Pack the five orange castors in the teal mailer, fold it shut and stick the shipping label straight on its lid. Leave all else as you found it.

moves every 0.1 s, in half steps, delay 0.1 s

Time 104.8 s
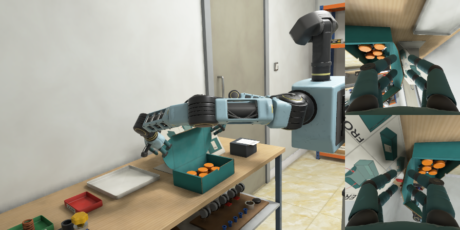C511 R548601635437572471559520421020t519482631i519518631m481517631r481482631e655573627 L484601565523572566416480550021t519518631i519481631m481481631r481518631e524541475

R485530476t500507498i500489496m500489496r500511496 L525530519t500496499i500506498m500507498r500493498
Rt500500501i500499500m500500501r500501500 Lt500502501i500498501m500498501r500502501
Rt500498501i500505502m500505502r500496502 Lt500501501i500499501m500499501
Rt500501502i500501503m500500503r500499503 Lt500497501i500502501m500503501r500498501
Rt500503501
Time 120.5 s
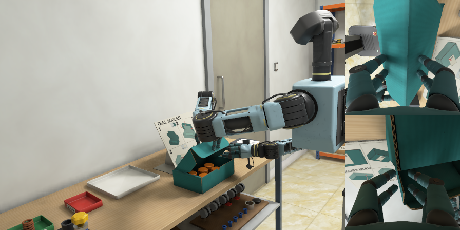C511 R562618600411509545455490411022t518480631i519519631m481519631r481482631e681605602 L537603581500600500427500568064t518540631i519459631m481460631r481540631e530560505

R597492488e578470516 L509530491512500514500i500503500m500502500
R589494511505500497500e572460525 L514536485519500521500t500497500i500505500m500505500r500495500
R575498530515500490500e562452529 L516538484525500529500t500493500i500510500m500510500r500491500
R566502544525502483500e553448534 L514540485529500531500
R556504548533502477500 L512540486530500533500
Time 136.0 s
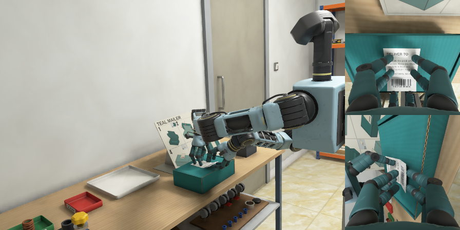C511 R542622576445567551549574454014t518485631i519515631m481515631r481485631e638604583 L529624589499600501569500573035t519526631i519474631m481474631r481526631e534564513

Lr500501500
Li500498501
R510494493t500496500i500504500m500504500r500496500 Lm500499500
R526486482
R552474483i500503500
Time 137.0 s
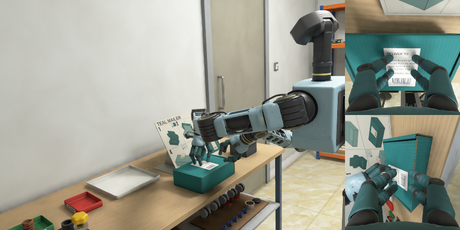C511 R558615580445567550549574454022t518481631i519519631m481519631r481482631e647607588 L529624589500600500569500573037t519526631i519473632m481473631r481526631e534564513

R599476599 L541478461499500498500i500501499
R598476597 L545496456
R588480590 L536512465499498498500
R571484577 L523528477
R550488553 L512532489
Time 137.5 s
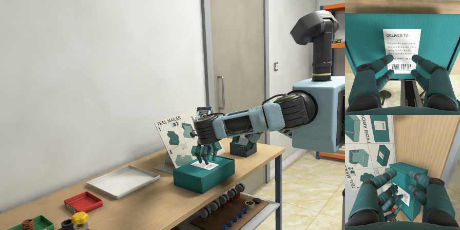C511 R577610599445567550549574454022t518481631i519519631m481519631r481482631e667606602 L536621582500600500568500573036t519526631i519474631m481474631r481526631e531563506

R528492529 L504532495499500498500
L502524496
L500516497
hold
hold
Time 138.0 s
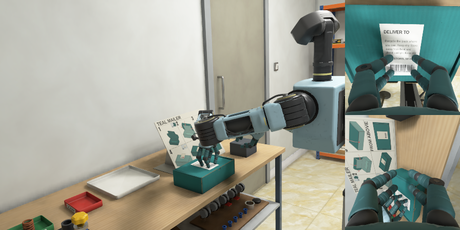C511 R582609604445567550549574454022t518481631i519519631m481519631r481482631e675603606 L537625582500600501568499573036t519526631i519474630m481474631r481526631e531565505

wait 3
Li500501501
R498502501
hold
Lt500500501i500501502m500500501
R499500498
hold
hold
L499494496
L494470492497500495500
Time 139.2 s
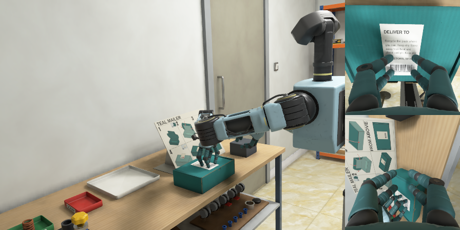C511 R582609604445567550549574454022t518481631i519519631m481519631r481482631e675603606 L537625582499600501568500573036t519526631i519474631m481474632r481526631e531565506

L478442476t500499500
L462418456i500500499
L440424429t500500499m500500499
L422442410i500499499
L409462402
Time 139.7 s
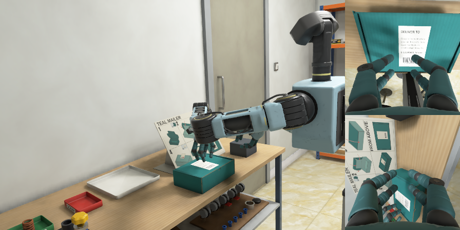C511 R581609604445567550549574454022t518481631i519519631m481519631r481482631e675603606 L531615576501600500568499573035t519526631i519475632m481474632r481526631e528561500

R500500500 L409472402
L421478416498500501500
L441482434
L466488458
L484494477
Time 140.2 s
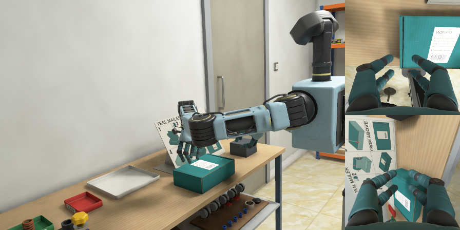C511 R581609604445567550549574454022t518481631i519519631m481519631r481482631e675603606 L514608558501600500568499573036t519526631i519474631m481474631r481526631e524557483

hold
hold
hold
hold
hold
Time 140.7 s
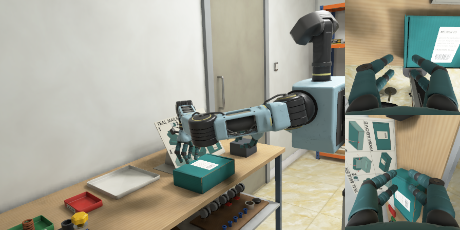C511 R581609604445567550549574454022t518481631i519519631m481519631r481482631e675603606 L512608556501600499568500573036t519526631i519474631m481474631r481526631e524557481

hold
hold
hold
hold
hold
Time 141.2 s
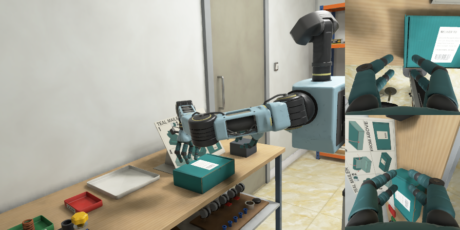C511 R581609604445567550549574454022t518481631i519519631m481519631r481482631e675603606 L512608556501600499568500573036t519526631i519474631m481474631r481526631e524557481

done
